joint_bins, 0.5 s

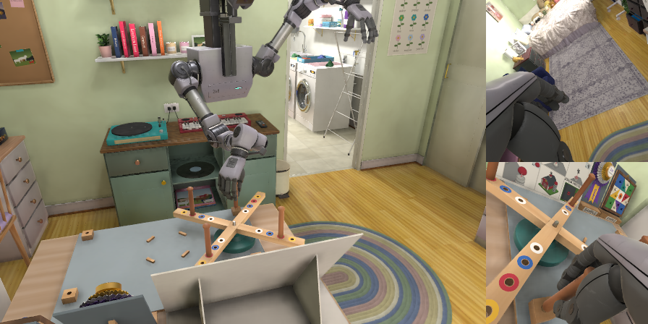R joints 37 -14 71 -45 -84 54, 640 -246 84, 4 -4 -100, 60 -80 6, 12, tips 15 34 124, 22 61 125, 5 61 125, -12 56 122, -30 57 109. L joints -4 144 78 -31 59 172, 499 402 567, 0 0 -100, -100 0 0, 96, tips 15 12 123, 26 -105 124, 5 -106 125, -16 -106 122, -40 -102 103. Torso joints 513. Base. Camera 1552 -679 678, -81 41 -42, 47 88 -3

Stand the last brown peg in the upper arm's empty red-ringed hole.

158 118 111 121 111 126 20 128 128 128 128 128 128 128 128 128 128 128 128 128 128 128 128 128 128 128 128 128 255 128 128 128 128 128 128 128 128 128 128 128 128 128 128 128 128 128 128 128
